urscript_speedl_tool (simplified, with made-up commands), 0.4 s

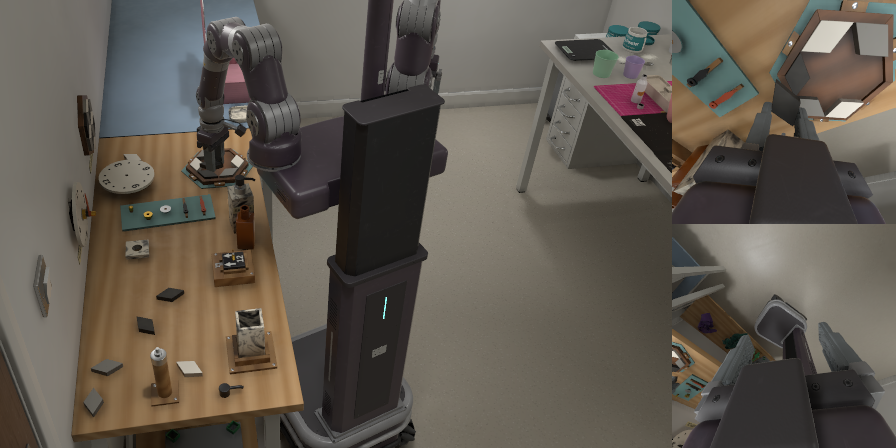R 288 1060 1860, 0 100 0, 97 0 -23, 94. L -301 1250 1739, 0 100 -2, 45 2 90, 35. Base. Camera 1336, 3 64 76, 100 -5 0

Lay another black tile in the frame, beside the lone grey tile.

right: speedl(in_tool([0.001, 0.000, 0.000, 0.00, 0.00, 0.00]), a=5)
right: rq_move(0)
left: speedl(in_tool([0.089, 0.248, 0.043, 0.01, 0.00, 0.74]), a=5)
left: rq_move(181)
set_base([0.000, 0.000, 0.000])
